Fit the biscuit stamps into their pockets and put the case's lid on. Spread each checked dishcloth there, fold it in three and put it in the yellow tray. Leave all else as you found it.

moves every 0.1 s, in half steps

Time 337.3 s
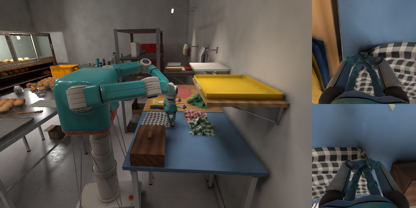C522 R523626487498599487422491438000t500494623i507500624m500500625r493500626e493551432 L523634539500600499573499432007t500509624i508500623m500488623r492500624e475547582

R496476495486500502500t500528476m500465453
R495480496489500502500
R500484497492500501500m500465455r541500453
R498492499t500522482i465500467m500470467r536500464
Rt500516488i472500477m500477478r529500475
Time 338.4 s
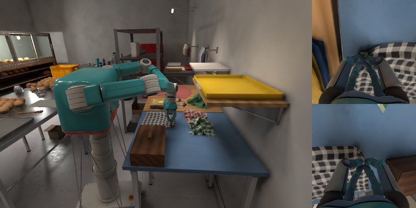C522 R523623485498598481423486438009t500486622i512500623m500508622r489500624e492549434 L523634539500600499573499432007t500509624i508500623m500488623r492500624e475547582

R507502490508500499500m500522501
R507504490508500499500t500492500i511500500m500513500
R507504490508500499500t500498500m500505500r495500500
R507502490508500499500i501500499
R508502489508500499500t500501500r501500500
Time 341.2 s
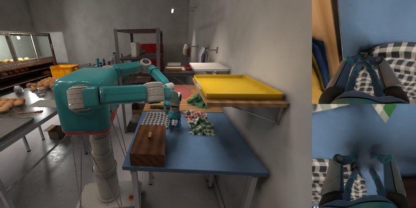C522 R529634479501600500423501436042t500473623i527500623m500528623r473500624e496554420 L523634539500600499573499432007t500509624i508500623m500488623r492500624e475547582

hold
R498500499
R498502499
hold
hold
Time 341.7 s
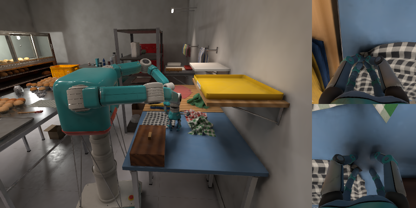C522 R529635479501600500423500436042t500473623i527500623m500528623r473500624e496554420 L523634539500600499573499432007t500509624i508500623m500488623r492500624e475547582

hold
Rr500500499
R499500502
R499502502
R500502500
R500502497r499500501
R502502494
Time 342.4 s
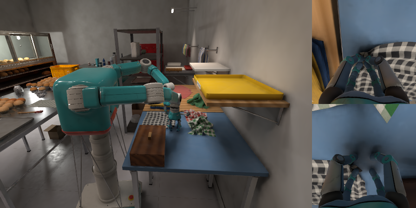C522 R529636479501600500423501436042t500473623i527500623m500528623r473500623e496555420 L523634539500600499573499432007t500509624i508500623m500488623r492500624e475547582

R504502491
R506502489
R506502489
R504502491
R504502491
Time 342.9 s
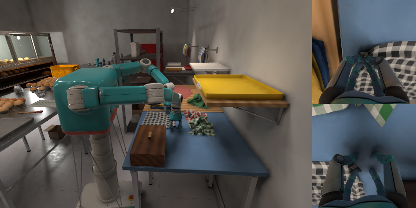C522 R530635477501600500423501436042t500473623i527500623m500528623r472500623e497555419 L523634539500600499573499432007t500509624i508500623m500488623r492500624e475547582

R506502489r501500501
R504502488
R504502488
R506502489
R506502489
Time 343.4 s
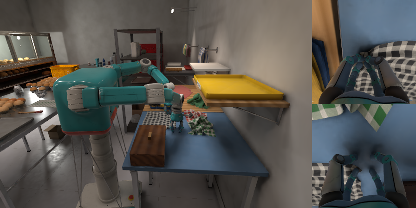C522 R532635475501600500423501436042t500473623i527500623m500528623r472500624e497555417 L523634539500600499573499432007t500509624i508500623m500488623r492500624e475547582

R506502489
R504502491r501500500
R504502491
R504502491
R504502488r501500500
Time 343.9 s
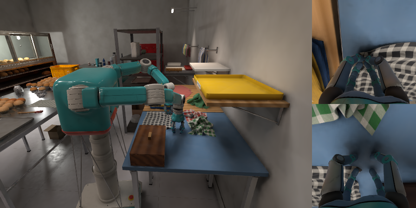C522 R533635473501600500423501436042t500473623i527500623m500528623r473500623e497555416 L523634539500600499573499432007t500509624i508500623m500488623r492500624e475547582

R504500488
R506502489
R506502489500500500500
hold
R501500496
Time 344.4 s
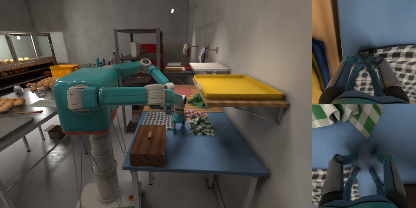C522 R535635470500600501423501436042t500473623i527500623m500528623r472500623e498555414 L523634539500600499573499432007t500509624i508500623m500488623r492500624e475547582

hold
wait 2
R498488499r503500499
R497480500497500500500
R492472511r501500500
R483470522499502502500r499500500
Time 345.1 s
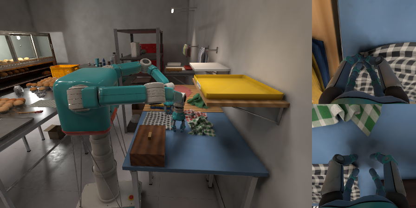C522 R534631472500600500423500437042t500473623i527500623m500528623r474500623e498552414 L523634539500600499573499432007t500509624i508500623m500488623r492500624e475547582

R474478531
R469490537
R470496540
R471494538
R476494532
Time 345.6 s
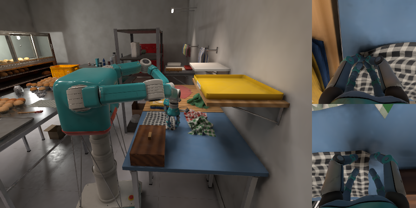C522 R526629482500600499422499437042t500473623i527500623m500528623r473500623e496551420 L523634539500600499573499432007t500509624i508500623m500488623r492500624e475547582

R482496524
hold
R498498503
hold
R497498500
hold
